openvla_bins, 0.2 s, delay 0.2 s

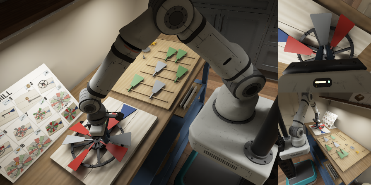R -134 186 808, 13 71 69, -6 70 -71, 12. Base. Camera 744, -13 -70 -70

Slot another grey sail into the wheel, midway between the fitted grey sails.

140 104 129 125 110 111 60 128 128 128
